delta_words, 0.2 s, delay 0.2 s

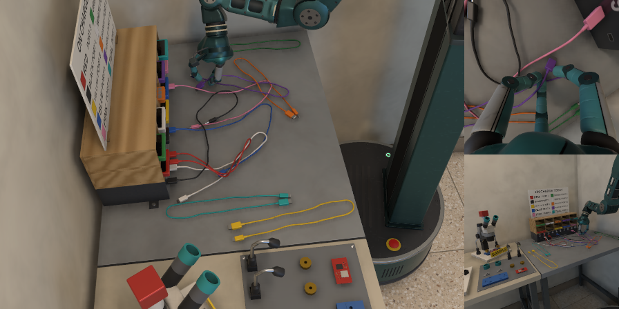R -127 1021 1094, -23 97 0, -36 -9 93, 15, tips 0 -9 153, 27 15 152, -7 4 153. Base. Camera 1058, -5 78 62, 100 6 0

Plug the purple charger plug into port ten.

R right 1 down 15 close 1t500500500i500501500m501499499
